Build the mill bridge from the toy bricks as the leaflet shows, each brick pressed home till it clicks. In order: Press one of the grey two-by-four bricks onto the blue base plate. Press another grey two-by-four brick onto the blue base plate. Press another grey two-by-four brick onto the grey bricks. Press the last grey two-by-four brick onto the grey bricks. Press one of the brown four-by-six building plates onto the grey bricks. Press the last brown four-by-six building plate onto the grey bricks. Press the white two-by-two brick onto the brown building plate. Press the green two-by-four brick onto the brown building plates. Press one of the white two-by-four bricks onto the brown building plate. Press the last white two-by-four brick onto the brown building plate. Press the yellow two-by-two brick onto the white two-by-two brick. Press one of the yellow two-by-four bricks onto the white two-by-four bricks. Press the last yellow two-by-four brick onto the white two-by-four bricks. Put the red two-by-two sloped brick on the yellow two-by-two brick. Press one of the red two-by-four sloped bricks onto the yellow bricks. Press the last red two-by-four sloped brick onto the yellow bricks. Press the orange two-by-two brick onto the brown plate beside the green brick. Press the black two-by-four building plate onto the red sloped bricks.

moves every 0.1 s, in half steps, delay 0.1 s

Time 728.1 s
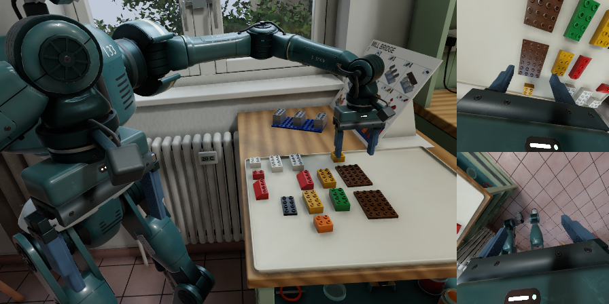C528 R462563311500600500446500416110e409540270 L573601412499600500400499498073e521531464

L503518494500500498500
L502510500
hold
hold
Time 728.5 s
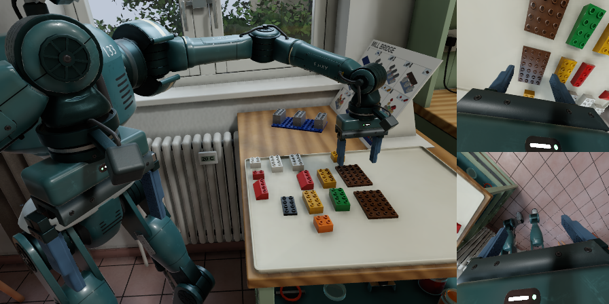C528 R462563311500600500446500416110e409540270 L574604411500600500400500498073e522532463

hold
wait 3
L498518500e500500498
L498536500
L500544500
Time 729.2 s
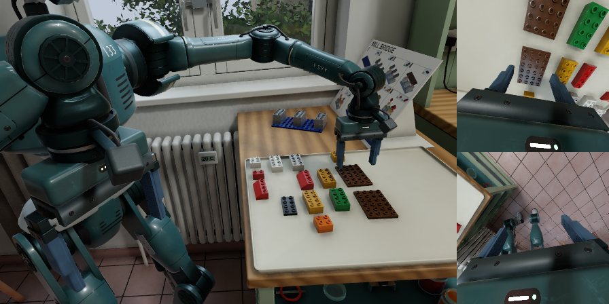C528 R462563311500600500446500416110e409540270 L573606412500600500400500498073e522532463

L500544500
L500532500
L500520502
L500508500498500500500
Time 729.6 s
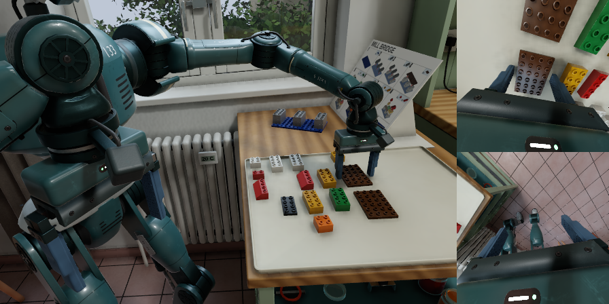C528 R462563311500600500446500416110e409540270 L573614412500600500400500498073e522536461

hold
L500500500
L500502500500500500460
L500500500500500500460
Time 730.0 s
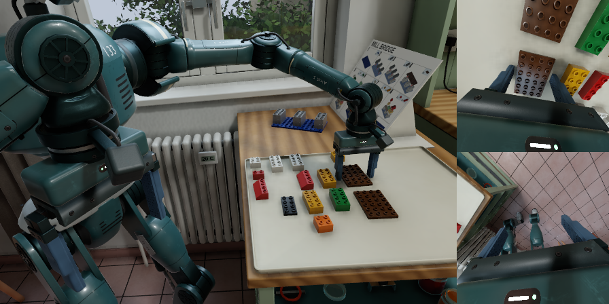C528 R462563311500600500446500416110e409540270 L573615412500600499400500498073e522536462

L500500500500500500460
L500500500500500500460
L500500500500500500490
L500500500500500500490
L500500500500500500490
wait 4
L500484500
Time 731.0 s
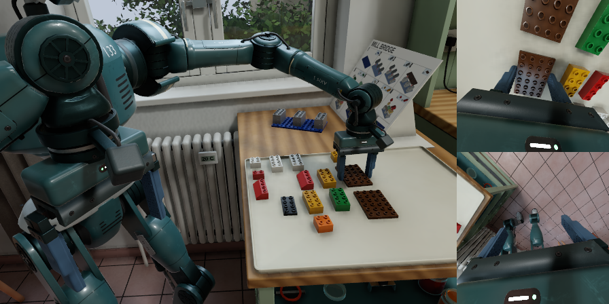C528 R462563311500600500446500416110e409540270 L573615412500600499400500498063e522536462

L500466502
L498448510500498500500
L499436520500496500500
L497440544500488500500
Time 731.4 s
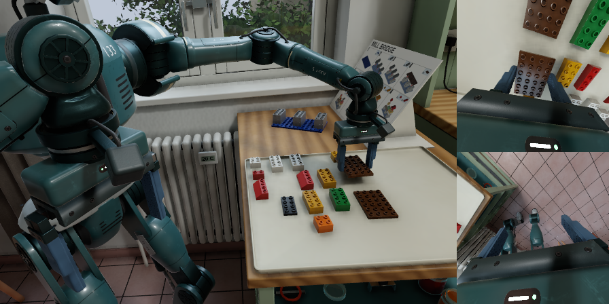C528 R462563311500600500446500416110e409540270 L573605414500600499400500496063e521532466

L497452570500478500500
L496468588500470502500
L497478595500466502500
L496486597500464502500
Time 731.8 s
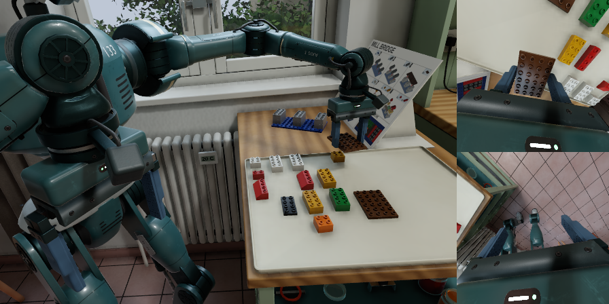C528 R462563311500600500446500416110e409540270 L573597429500600499402500479063e517530476

L496490597502464500500
L496490597502466500500
L496490597500466500500
L496492597500464500500
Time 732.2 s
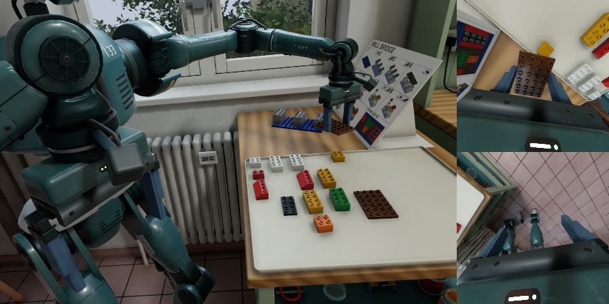C528 R462563311500600500446500416110e409540270 L572594453500600499413500450063e507530490

L496492597500464500500
L496492597500466500500
L496492597502466500500
L494492596502466500500
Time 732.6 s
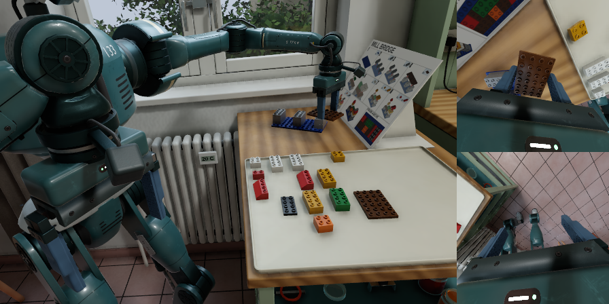C528 R462563311500600500446500416110e409540270 L572592472500600499427500431063e501530497

L494494596500466500500
L496500599500468500500
L497506593500472500500
L499516571500482500500
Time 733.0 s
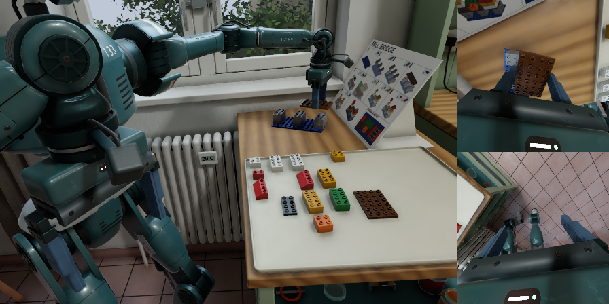C528 R462563311500600500446500416110e409540270 L571592494500600499447500415063e496530501

L498524548
L500524524502498500500
L501518506
L500512498
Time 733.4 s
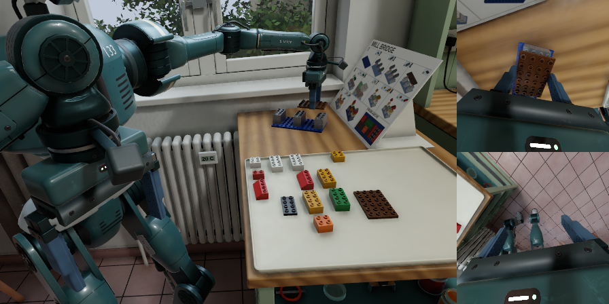C528 R462563311500600500446500416110e409540270 L571596503500600500452500412063e496531501

L500506498
L500504500
hold
hold
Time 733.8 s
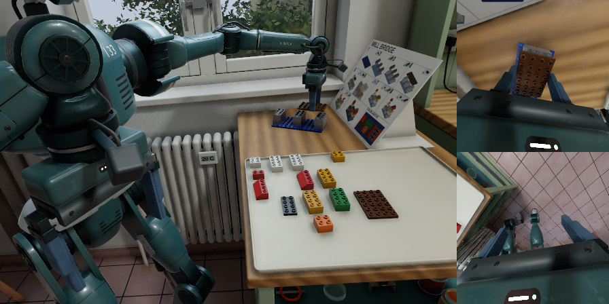C528 R462563311500600500446500416110e409540270 L571598503500600500452500412063e496531501

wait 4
L500512498
L501526496
L500528498500502498500
L500520500
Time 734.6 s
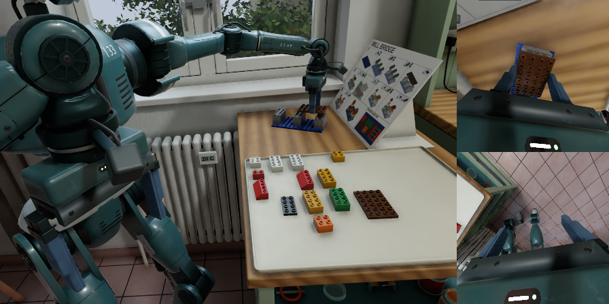C528 R462563311500600500446500416110e409540270 L571601502500600500452500412063e497532501

L498516502
L500514500
L502524500
L502540500
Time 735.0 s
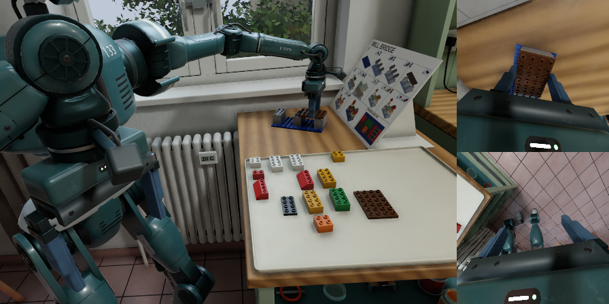C528 R462563311500600500446500416110e409540270 L570604503501600500452500413063e497532500

L500546500498500500500
L500546500498500500500
L500544500501500504500
L500542500503500509500
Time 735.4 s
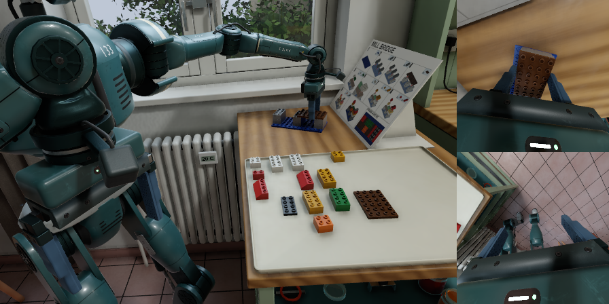C528 R461563310500600501446501416110e409540270 L570605502503600499452501412063e497532501

L500528500
L500512500499500504500
L500510500
L500508500
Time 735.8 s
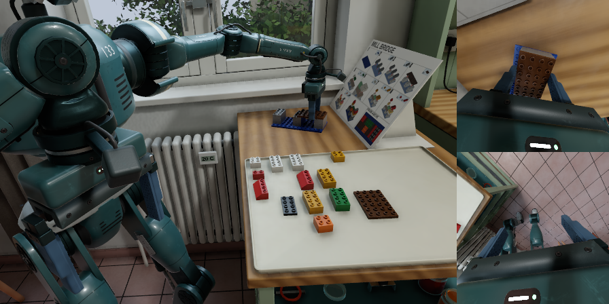C528 R462563311500600500446500416110e409541270 L570605502501600500452501412063e497532500

hold
hold
L500504500
L500502500500500502510
L500500500500500502509
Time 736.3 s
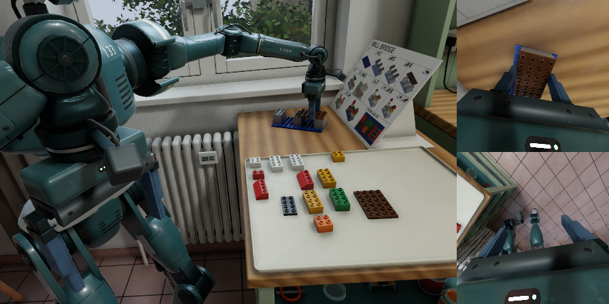C528 R462563311500600500446500416110e409540270 L571605502501600500452501412063e497532500

hold
hold
L500498500
L500486500
L499470494
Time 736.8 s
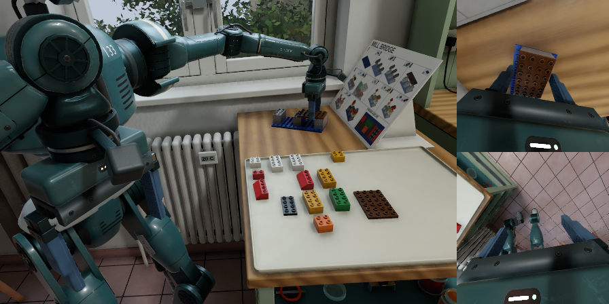C528 R462563311500600500446500416110e409540270 L571605503501600500452500412072e497532500

L500464474500502500500
L502466450500506500500
L504474424500514500500
L504486403500522500500
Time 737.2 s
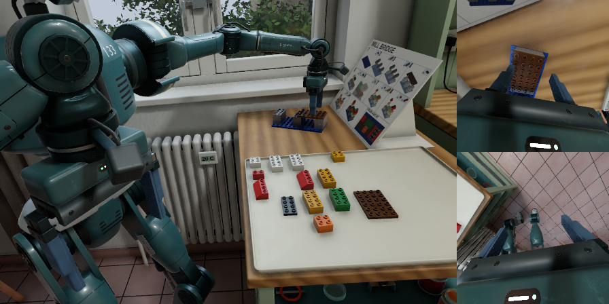C528 R462563311500600500446500416110e409540270 L571597495501600500449500414072e496531501

L505492393500528500500
L505498395500532500500
L505500395500534502500
L503500393500534502500
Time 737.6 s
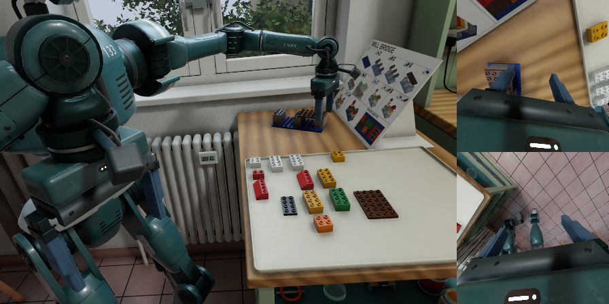C528 R462563311500600500446500416110e409540270 L571596475501600500433501425072e500531498

L503500393500532500500e536494463
L505500395500532500500e539492460
L505500395500532500500
L505500393500532500500
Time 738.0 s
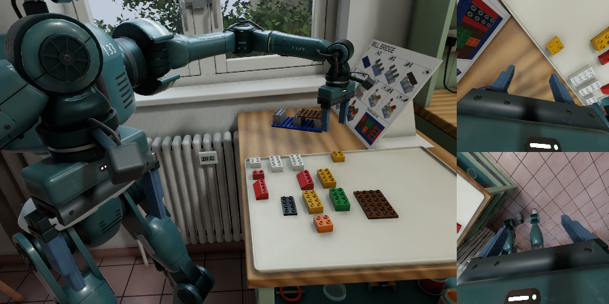C528 R462563311500600500446500416110e409540270 L572596451500600500417500445072e508531489

L505500393500534500500
L505500395500534500500
L505500395500532500500
L505498395498532500500
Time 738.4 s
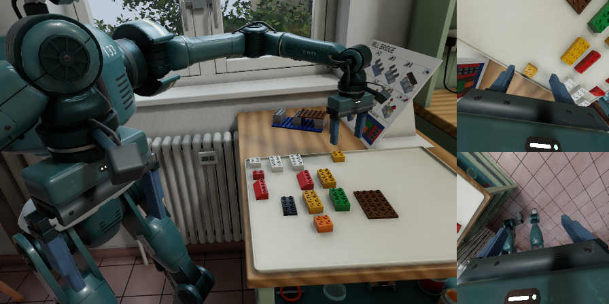C528 R462563311500600500446500416110e409540270 L573596427500600500405500468072e516531476

L505500395498534500500
L505502393500532500500
L505506393500528500500
L504512399500524498500e515500411
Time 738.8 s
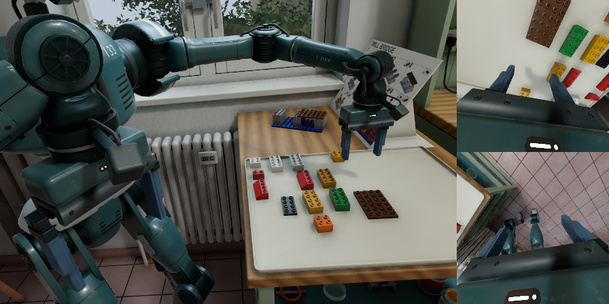C528 R462563311500600500446500416110e409540270 L574596404499600500400499492072e523532458

L502524423500514498500
L502530450500506498500
L502528476
L501518492498500500500
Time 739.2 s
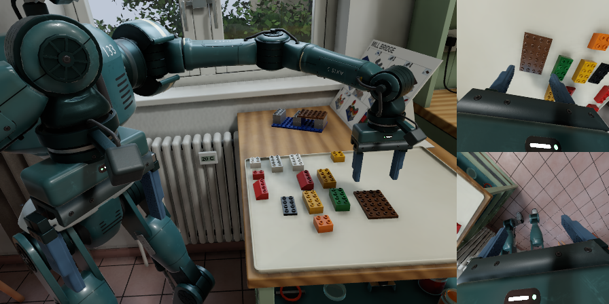C528 R462563311500600500446500416110e409540270 L574602386500600500400500505072e525534441

L500510500
hold
hold
hold
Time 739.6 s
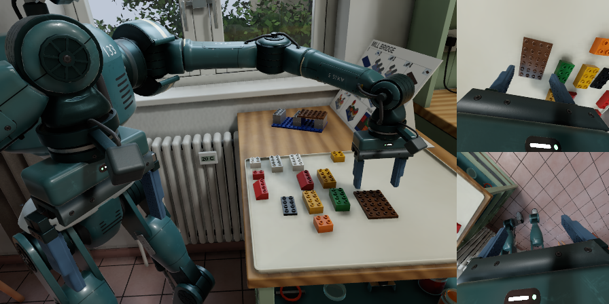C528 R462563311500600500446500416110e409540270 L574604385500600500400500504072e525535441

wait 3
L500514498
L501528496502498500500
L500542498
L500550500
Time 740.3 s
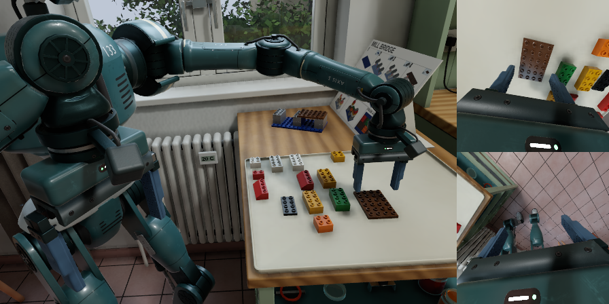C528 R462563311500600500446500416110e409540270 L574607385500600500400500504072e525537439

L500540500
L498524500
L500510498
hold
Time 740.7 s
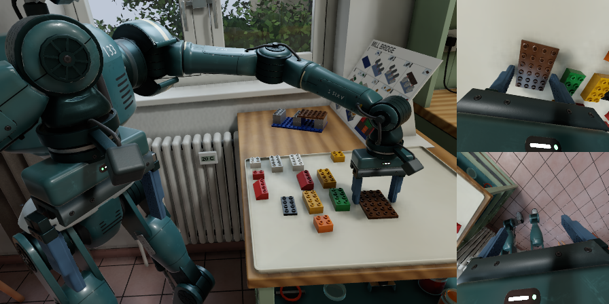C528 R462563311500600500446500416110e409540270 L574615385500600501400500504072e524541438

L500500500
L498500500500500500460
L500500500500498500460
L500500500500500500460
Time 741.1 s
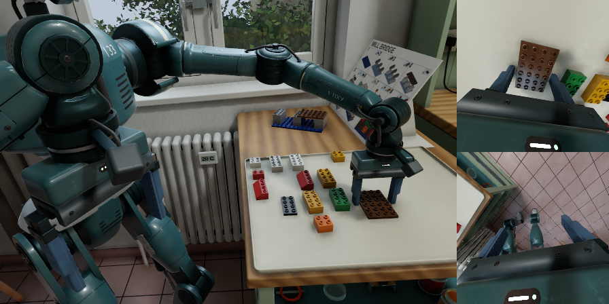C528 R462563311500600500446500416110e409540270 L574615385500600501400500504068e524541437

L500500500500500500490
L500500500500500500490
L500500500500500500490
hold
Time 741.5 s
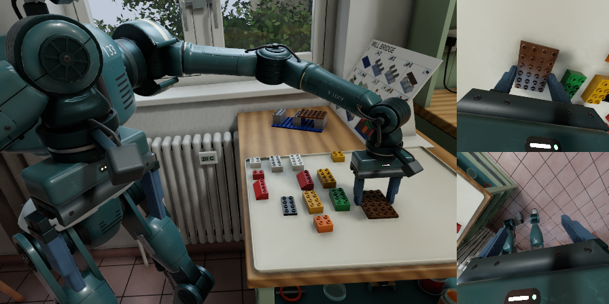C528 R462563311500600500446500416110e409540270 L574615385500600500400500503063e524541437

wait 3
L500484500
L500464502
L498444512
L494434525500496500500
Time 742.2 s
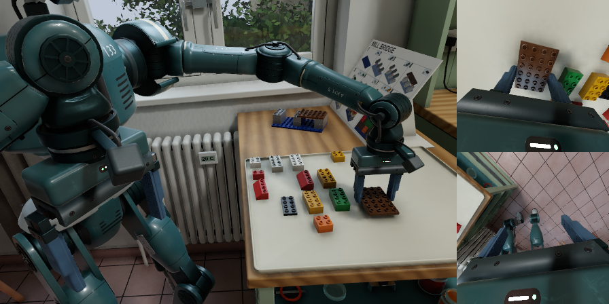C528 R462563311500600500446500416110e409540270 L574610385500600501400500503063e525537440

L487442553500490500500
L481456580500486500500
L478472596500480502500
L477484602500476502500
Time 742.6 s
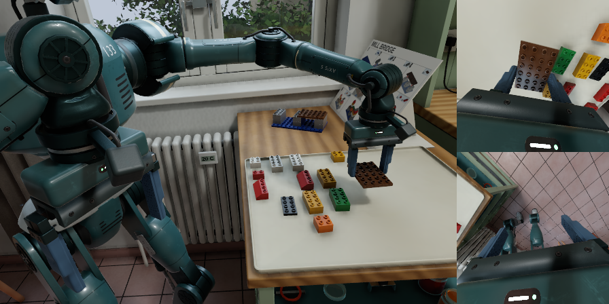C528 R462563311500600500446500416110e409540270 L572599396501600500400501497063e524533453

L477492604500472502500
L477494602500472502500
L477494602500472502500
L475494601500472500500
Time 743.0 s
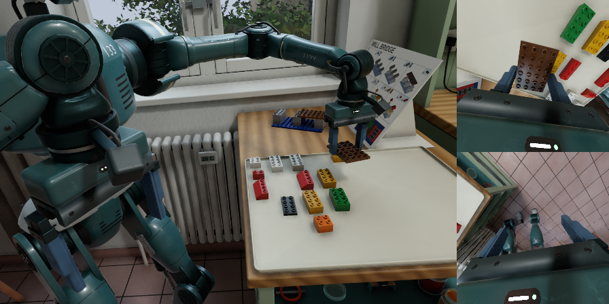C528 R462563311500600500446500416110e409540270 L566596421500600500403500474063e515531479

L475494601500472500500
L477494602500474502500
L477494604500474502500
L477494602502472500500
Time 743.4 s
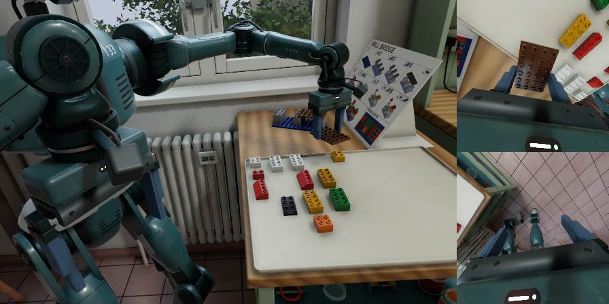C528 R462563311500600500446500416110e409540270 L562595441500600500410500457063e506531491

L477494602502472500500
L477494602500472500500
L477494602500472500500
L477494602500472502500
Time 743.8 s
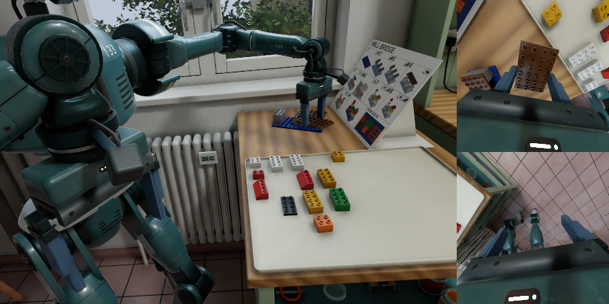C528 R462563311500600500446500416110e409540270 L557593464500600500421500438063e493531503

L477494602500474502500e446504532
Re500504500 L475496601500474500500e447510528
L477496602500472500500
L477496602500474500500
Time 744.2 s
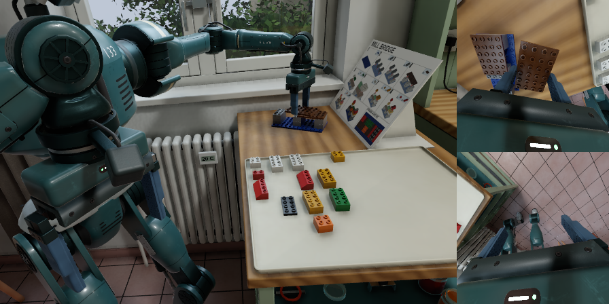C528 R462563311500600500446500416110e409541270 L552592487500600500436500423063e481532511

L475502601502478500500
L478506596502482500500
L484518574500490500500
L490528549500496500500
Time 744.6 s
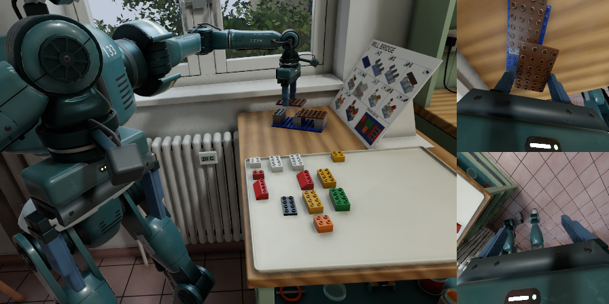C528 R462563311500600500446500416110e409541270 L547592509500600500450500413063e472532514

L496526526
L499518508
L500510500
L500506498
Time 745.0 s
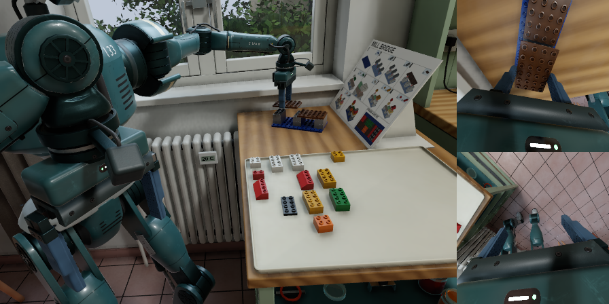C528 R462563311500600500446500416110e409541270 L546597516500600500452500412063e472531514

L500504498
hold
hold
L500500500
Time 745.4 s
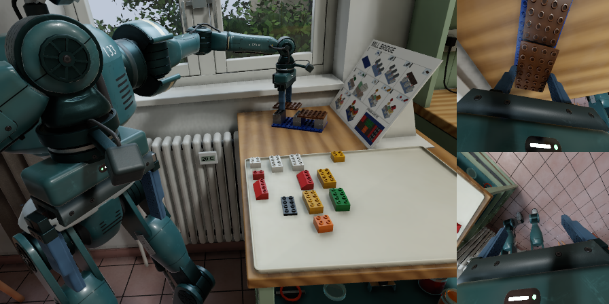C528 R462563311500600500446500416110e409541270 L546598516500600500452500412063e472531514

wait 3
L500510502
L502520502502500500500
L502522502e507508497
L500520500
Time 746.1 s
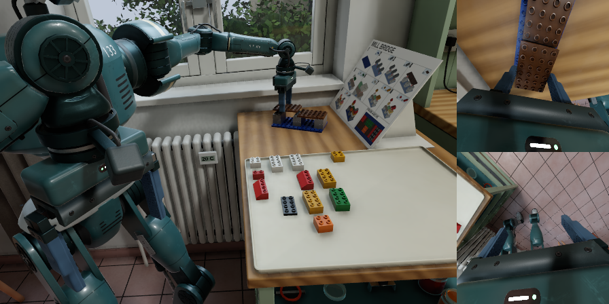C528 R462563311500600500446500416110e409541270 L546601516499600501452500413063e472531514

L500516500
L500516500
L500526500
L500540500
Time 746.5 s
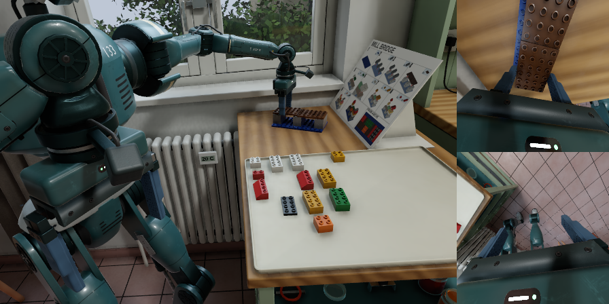C528 R462563311500600500446500416110e409541270 L546604516500600501452501412063e473532514

L500546500498500500500
L500546500498500500500
L500546502499500504500
L500542502501502508500
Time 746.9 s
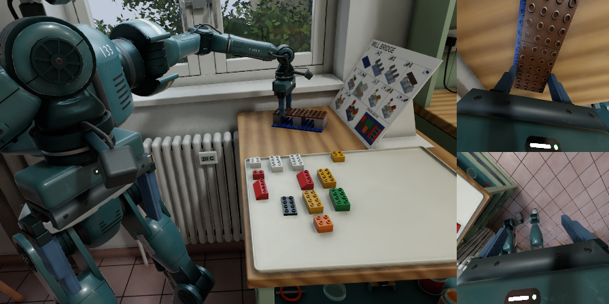C528 R461563310500600501446501416110e409541270 L546605516502600501452502412063e473532514

L500526502499502506500
L500510502500500500500
L500506500
hold
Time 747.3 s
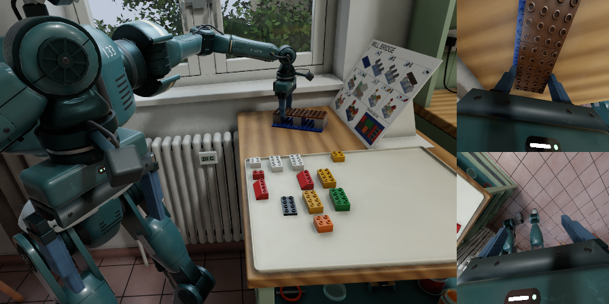C528 R462563311500600500446500416110e409541270 L546606516499600501452500412063e474532514

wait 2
L500502500
L500500500500500500510
L500500500500500500509
hold
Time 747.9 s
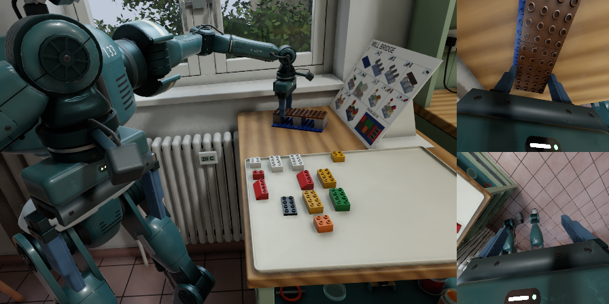C528 R462563311500600500446500416110e409541270 L546606516499600501452500412065e474532514

hold
L500498500
L500486500
L498472498
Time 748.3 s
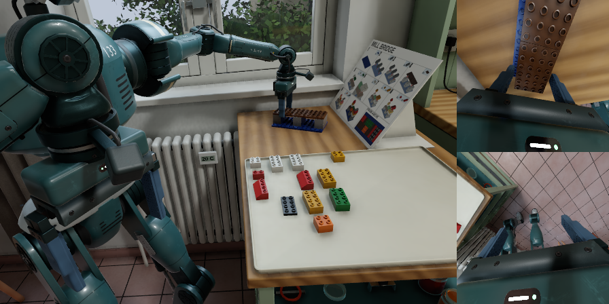C528 R462563311500600500446500416110e409541270 L546605516499600501452500412072e474532514

L492464485
L485464467500498500470e477504506
L473474441498492500500e468508509
L465484419498486500500
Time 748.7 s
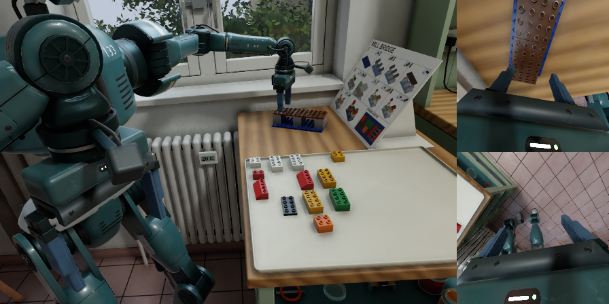C528 R462563311500600500446500416110e409541270 L544597511500600501453501412068e470532515

L458492410500484500500
L458496408500482500500
L459500406500480500500e492502501
L458502408498480502500e496504501
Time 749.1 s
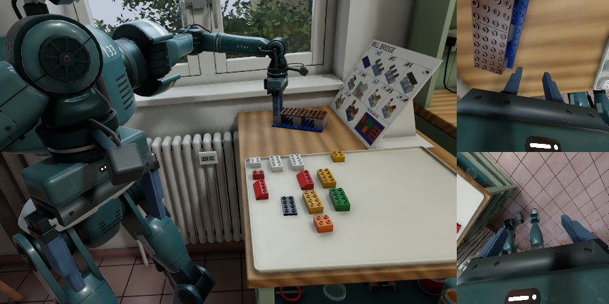C528 R462563311500600500446500416110e409541270 L535596491500600501465501406042e465531516

L458502408498482502500e504502499
L458502408500482502500e512500498
L459500406500482500500e521500495
L458500408498482500500e528500492
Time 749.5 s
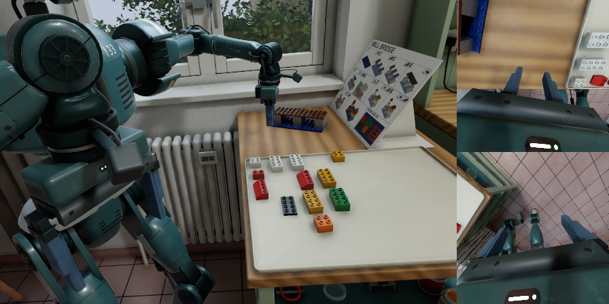C528 R462563311500600500446500416110e409540270 L525596471500600501478501402042e465532516

Re496494497 L458502408498482500500e536498488
L460504408498480500500e549496484
L460508410500482502500e558498479
L461514415500486502500
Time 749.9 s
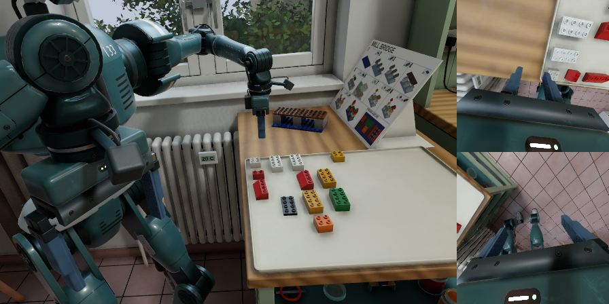C528 R462563311500600500446500416110e409540270 L516597451500600500492500400042e474532514

L470524434498490500500
L480532458
L491528480500498500500
L497520493
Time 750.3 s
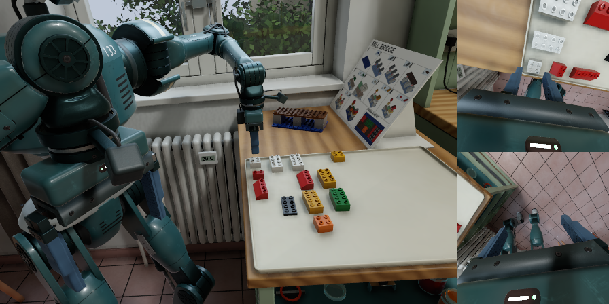C528 R462563311500600500446500416110e409540270 L510602438500600500498500400042e486531508

L500510498
hold
hold
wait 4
L500514500
